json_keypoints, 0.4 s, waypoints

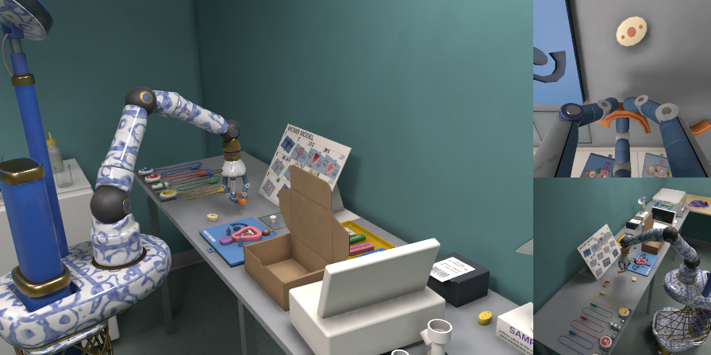R 544 40 959, 1 0 -100, 70 71 1, 12, tips 0 -14 146, 11 4 145, -14 8 147. Base. Camera -518 -1344 1657, 62 71 -34, 74 -67 -5
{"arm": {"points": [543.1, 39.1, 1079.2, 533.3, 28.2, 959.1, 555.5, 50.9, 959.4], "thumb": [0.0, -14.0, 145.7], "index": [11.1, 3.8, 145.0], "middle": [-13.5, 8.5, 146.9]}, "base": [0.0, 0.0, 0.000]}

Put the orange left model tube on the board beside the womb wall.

{"arm": {"points": [527.9, 11.5, 1086.6, 518.3, 11.1, 966.6, 538.3, 11.5, 966.6], "thumb": [0.0, -7.1, 142.1], "index": [2.3, 4.2, 142.1], "middle": [-2.5, 0.4, 139.9]}, "base": [0.0, 0.1, 0.000]}
